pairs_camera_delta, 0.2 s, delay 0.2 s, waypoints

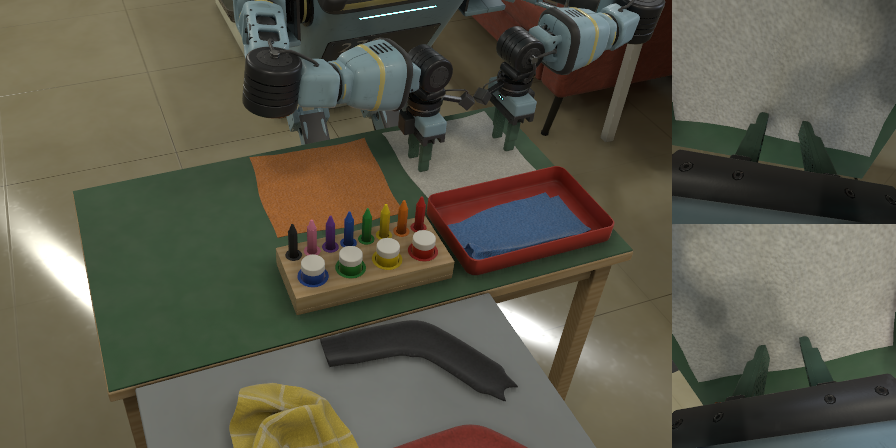R 167 -133 1588, -1 75 67, 35 63 -70, 38. L 351 -179 1642, -1 75 67, -35 -63 70, 38. Base. Camera 1731, 1 -75 -67

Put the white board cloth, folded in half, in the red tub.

R: position x=+0 y=+3 z=+3 rotation rx=-0.5 ry=+0.1 rz=-0.1 | L: position x=+0 y=+1 z=+1 rotation rx=+0.0 ry=-0.6 rz=+0.0 | base forward=+0 left=+0 turn_left=+0.0
